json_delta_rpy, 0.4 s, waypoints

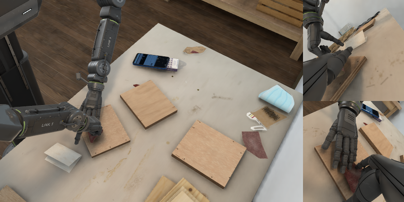R 396 -23 39, -3 -20 -98, 13 97 -21, 61, tips 13 -11 103, 13 89 104, 5 37 62, -8 34 55, -18 33 50. L 318 53 -14, 10 -34 -93, -51 79 -34, 25, tips 47 -87 63, 22 -120 81, 4 -129 86, -15 -122 82, -33 -101 74. Camera 865 -380 978, -32 52 -79, 81 58 5

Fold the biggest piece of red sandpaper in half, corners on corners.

{"right": {"position": {"x": -0.8, "y": -0.6, "z": -4.7}, "thumb": {"thumb_x": 0.1, "thumb_y": -0.1, "thumb_z": 0.0}, "index": {"index_x": 0.0, "index_y": -0.5, "index_z": -0.2}, "middle": {"middle_x": 0.0, "middle_y": -0.4, "middle_z": -0.6}, "ring": {"ring_x": 0.0, "ring_y": 0.0, "ring_z": 0.1}, "little": {"little_x": 0.1, "little_y": 0.0, "little_z": 0.1}}, "left": {"position": {"x": 0.0, "y": -1.4, "z": -6.3}, "rotation": {"roll": -0.3, "pitch": -0.3, "yaw": -0.5}, "grip": 0.30, "thumb": {"thumb_x": -0.3, "thumb_y": -0.2, "thumb_z": 0.1}, "middle": {"middle_x": -0.1, "middle_y": 0.1, "middle_z": 0.1}, "ring": {"ring_x": 0.6, "ring_y": 1.1, "ring_z": 0.1}, "little": {"little_x": -0.2, "little_y": -1.9, "little_z": -2.9}}}
